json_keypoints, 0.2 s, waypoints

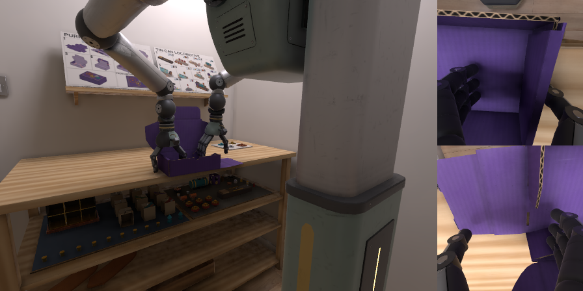R 531 -148 851, 11 -1 -99, 6 100 0, 116, tips 0 -68 145, 23 65 146, 0 65 147, -23 65 147. L 519 80 819, 0 -2 -100, 8 100 -2, 90, tips 0 54 145, 23 -53 147, 0 -53 147, -23 -53 147. Base. Camera -278 398 1059, 80 -57 -18, -58 -82 1
{"right": {"points": [518.5, -146.6, 970.0, 527.7, -215.8, 851.0, 535.3, -79.9, 850.3], "thumb": [0.0, -68.2, 145.1], "index": [23.0, 65.5, 146.4], "middle": [0.0, 65.5, 146.9], "ring": [-23.0, 64.8, 147.1]}, "left": {"points": [519.7, 82.6, 938.8, 523.8, 134.5, 817.5, 514.8, 25.0, 820.1], "thumb": [0.0, 54.2, 145.3], "index": [23.0, -53.1, 146.6], "middle": [0.0, -53.3, 146.6], "ring": [-23.0, -53.0, 146.5]}, "base": [0.0, 0.0, 0.000]}

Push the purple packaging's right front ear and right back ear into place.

{"right": {"points": [519.6, -157.6, 969.3, 528.7, -226.4, 850.2, 536.4, -91.0, 849.8], "thumb": [0.0, -68.1, 145.2], "index": [23.0, 65.9, 146.3], "middle": [0.0, 65.8, 146.8], "ring": [-23.0, 66.2, 146.9]}, "left": {"points": [519.2, 80.3, 933.0, 522.8, 134.8, 813.2, 514.1, 27.1, 812.7], "thumb": [0.0, 54.5, 145.2], "index": [23.0, -51.3, 147.0], "middle": [0.0, -51.3, 146.6], "ring": [-23.0, -53.5, 146.9]}, "base": [-0.2, -0.4, 0.000]}
